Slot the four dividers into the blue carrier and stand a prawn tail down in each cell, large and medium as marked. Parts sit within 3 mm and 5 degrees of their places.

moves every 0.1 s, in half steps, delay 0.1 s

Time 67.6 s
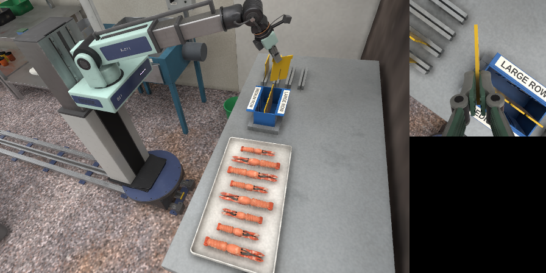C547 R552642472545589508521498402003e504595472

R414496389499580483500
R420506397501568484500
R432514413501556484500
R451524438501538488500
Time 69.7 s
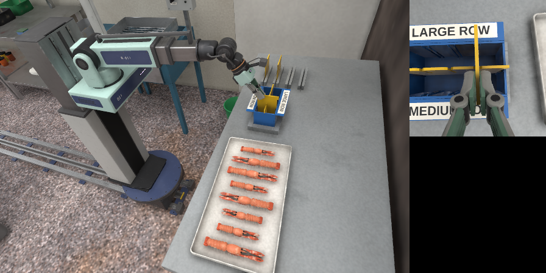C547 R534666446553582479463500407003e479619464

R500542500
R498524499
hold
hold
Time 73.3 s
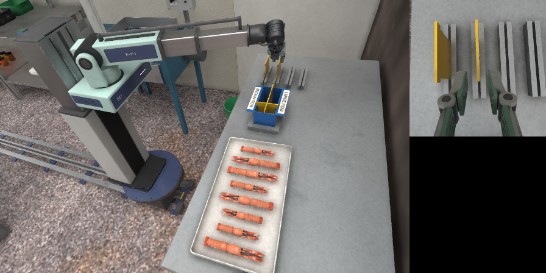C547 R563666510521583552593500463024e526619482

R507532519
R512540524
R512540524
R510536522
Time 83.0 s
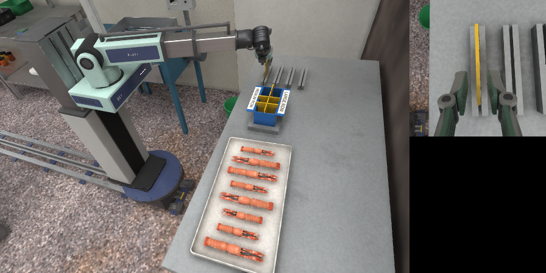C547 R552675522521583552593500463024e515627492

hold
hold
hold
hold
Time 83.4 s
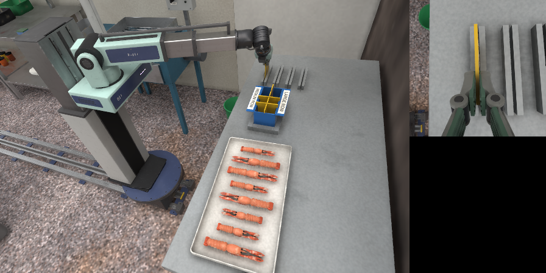C547 R552675522521583552593500463003e515627492

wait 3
R500482500
R498460499
R499428496
R496404486500504500500
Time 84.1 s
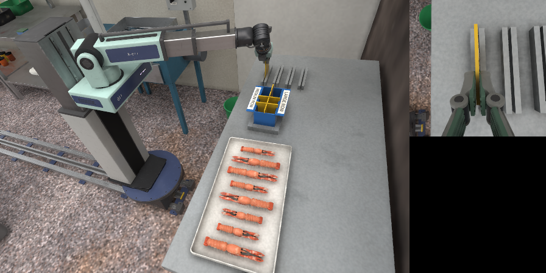C547 R552671522521583552593500463003e515625492

R491392458496524505500
R484394427490546512500
R479408402487570515500
R477426393487584515500
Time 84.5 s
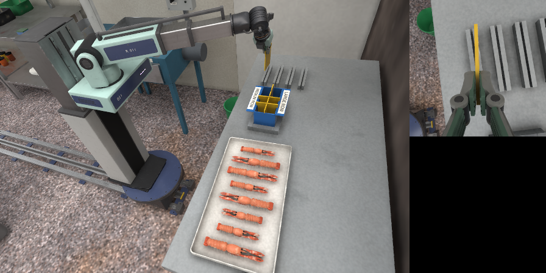C547 R550654514525585545586502449003e512609490

R476442395488592511500
R478454396490594507500
R478466398491594502500
R478474398493594496500
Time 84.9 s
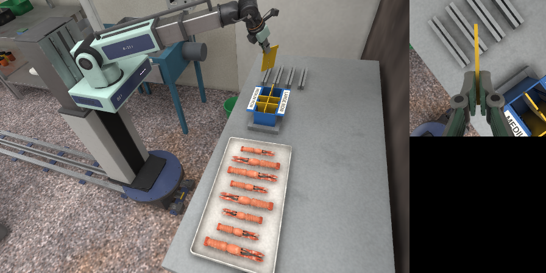C547 R547644496537590523549502413003e502598485

R476484395495594490500
R478492391498590487500
R477504393498582485500
R480516405499572483500
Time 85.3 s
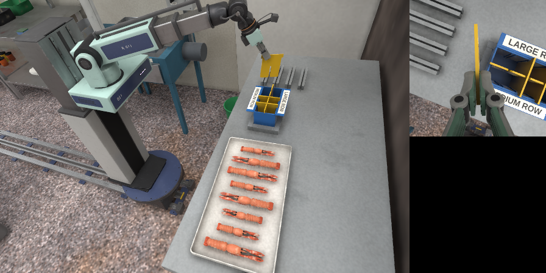C547 R544641478548588498497499400003e493595482

R485524431498556485500
R490528457498540487500
R495522480498524491500
hold
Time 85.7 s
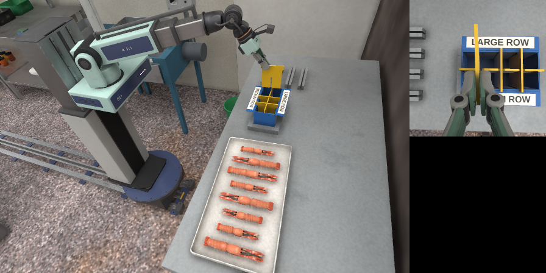C547 R541645466552584481466500406003e488600480

hold
hold
hold
R500512500
R501524498
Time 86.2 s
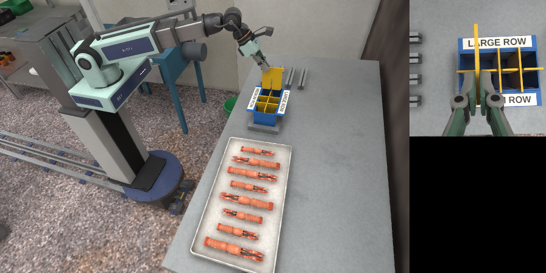C547 R541646466552583480463500407003e487602480

R501538498
R500546500
R500554500
R500562500
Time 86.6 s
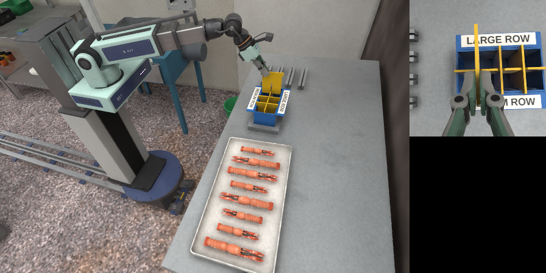C547 R542652466552583480463500407003e487607480

R500572500
R500576500
R500576500
R500572500
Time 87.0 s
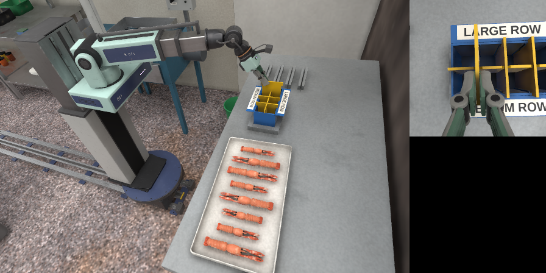C547 R542664466552583480463500407003e487616480

R500556500
R500540500
R498524501
hold
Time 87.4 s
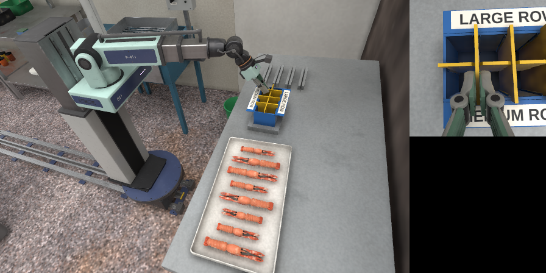C547 R542674466552583480463500407003e487625480

hold
R500502500
hold
hold
R500502500500500500518
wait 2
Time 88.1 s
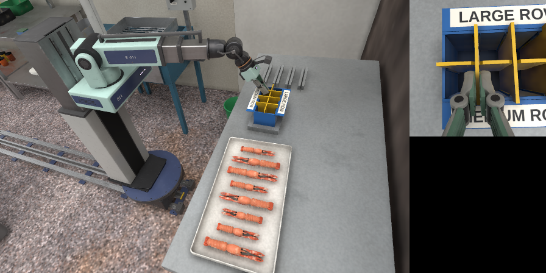C547 R541674466552583479463500407003e487626480

hold
hold
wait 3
R495486503
R489470503
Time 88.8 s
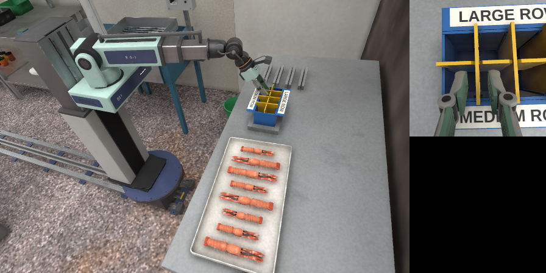C547 R541674466552583479463500407024e487626480

R477446500
R465434485500500500503
R449446454
R437468417500498500504
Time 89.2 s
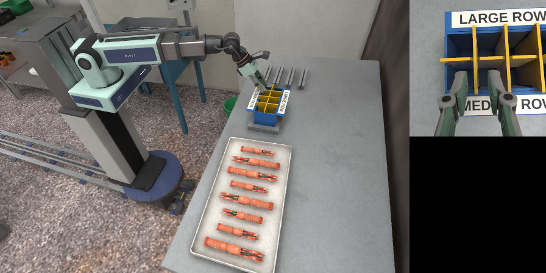C547 R538667466552583480463500407025e484620480

R430490390
R427498379500498500500
R426506376500498500500
R426514376500498500504
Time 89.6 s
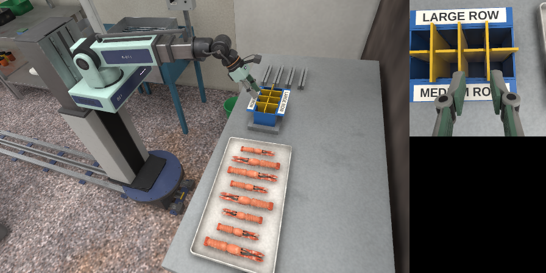C547 R528663449552583480464501407029e474617467

R426524376
R427532379498498501500
R427540381498498501500
R428546381498498501504
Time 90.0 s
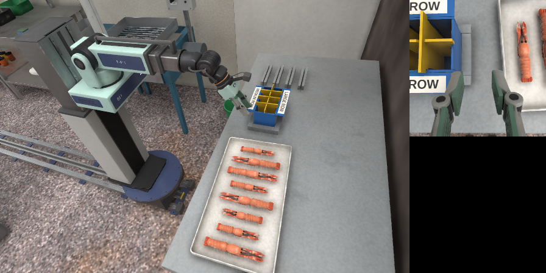C547 R516667428553583481465501406033e463619449

R432552384500498500500
R435558387500498500500
R448564399
R465566415499498502503
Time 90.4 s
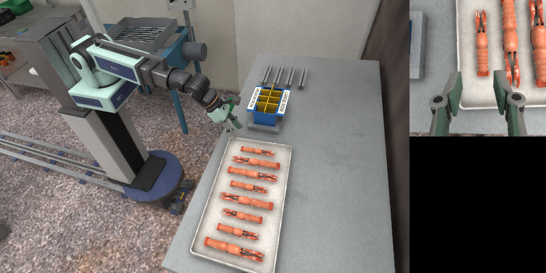C547 R505675408553583482467501406037e454626432

R484558439
R499548462
R503530482
hold
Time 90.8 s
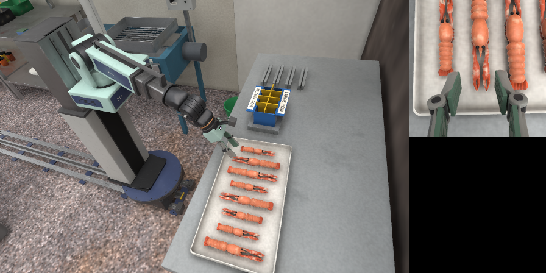C547 R501685396553583482468500405040e452635422

hold
hold
hold
R506508500
R511516497
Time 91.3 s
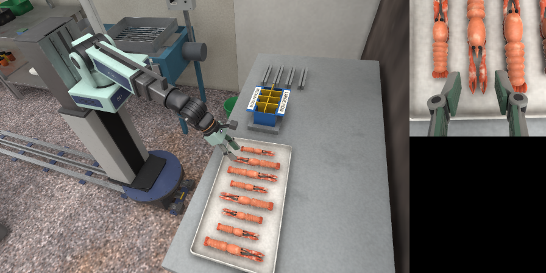C547 R501687395553583482468500405040e452636421

R521528494
R524536490
R526538491
R521534492
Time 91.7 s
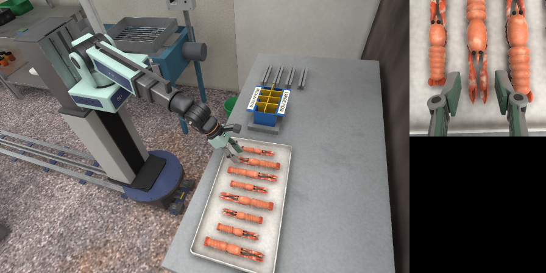C547 R505692394553583482468500405040e455639420

R514522496
R507512498
hold
hold
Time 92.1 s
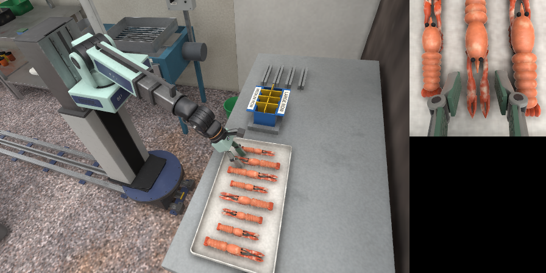C547 R507695393553583482468500405040e458643419

R500500500500500500482
hold
hold
hold
hold
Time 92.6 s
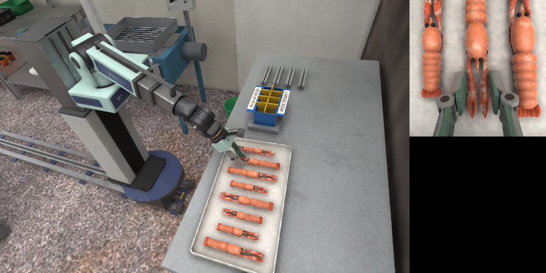C547 R507695393553583482468500405026e458643419

R500500500498500499496
hold
hold
hold
R502482501
